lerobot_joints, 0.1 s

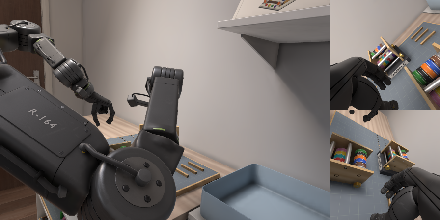R joints 32 50 -22 115 -112 80 173, 492 -223 191, 0 0 -100, 71 70 0, 37, tips 13 15 105, 17 64 105, 3 64 105, -11 64 102, -23 66 91. L joints 107 25 -117 120 49 -68 98, 489 28 196, 9 4 -99, -98 17 -9, 27, tips 13 -20 104, 19 -59 105, 6 -59 105, -9 -34 55, -18 -33 49. Torso joints 729. Base. Camera 52 -617 401, 75 63 -20, 65 -76 6
{"right_j1.pos": 31.7, "right_j2.pos": 49.9, "right_j3.pos": -21.8, "right_j4.pos": 114.6, "right_j5.pos": -111.8, "right_j6.pos": 80.1, "right_j7.pos": 172.8, "right_grip.pos": 45, "right_thumb_x.pos": 12.6, "right_thumb_y.pos": 14.7, "right_thumb_z.pos": 104.7, "right_index_x.pos": 17.5, "right_index_y.pos": 63.8, "right_index_z.pos": 105.4, "right_middle_x.pos": 3.1, "right_middle_y.pos": 64.1, "right_middle_z.pos": 105.2, "right_ring_x.pos": -10.9, "right_ring_y.pos": 64.0, "right_ring_z.pos": 102.1, "right_little_x.pos": -22.7, "right_little_y.pos": 65.9, "right_little_z.pos": 91.3, "left_j1.pos": 107.3, "left_j2.pos": 25.3, "left_j3.pos": -117.0, "left_j4.pos": 120.5, "left_j5.pos": 48.5, "left_j6.pos": -68.5, "left_j7.pos": 98.4, "left_grip.pos": 33, "left_thumb_x.pos": 12.9, "left_thumb_y.pos": -19.6, "left_thumb_z.pos": 104.4, "left_index_x.pos": 19.4, "left_index_y.pos": -58.8, "left_index_z.pos": 105.2, "left_middle_x.pos": 5.5, "left_middle_y.pos": -59.0, "left_middle_z.pos": 105.1, "left_ring_x.pos": -8.6, "left_ring_y.pos": -33.6, "left_ring_z.pos": 55.4, "left_little_x.pos": -18.3, "left_little_y.pos": -33.0, "left_little_z.pos": 49.5, "t1.pos": 729.5, "forward.pos": 0.0, "left.pos": 0.0, "turn_left.pos": 0.0}

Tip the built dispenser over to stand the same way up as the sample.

{"done": true}
